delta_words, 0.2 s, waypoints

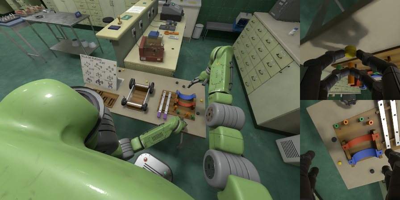R 344 528 448, 0 100 0, -82 0 57, 126, tips 18 -74 147, 18 74 147, -18 74 147, -18 -74 147. L 245 759 307, 42 81 41, -66 -3 75, 17, tips 19 17 146, 18 -16 146, -18 -6 142, -18 6 142. Base. Head 30 55. Camera 798, 0 83 57, 100 0 0

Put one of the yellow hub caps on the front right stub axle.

R left 1r500500500 L left 33 up 15 near 6 tipnear 2 cw 4 tipleft 8 close 15t500482492i500526488m500515492r500486492 B500500500
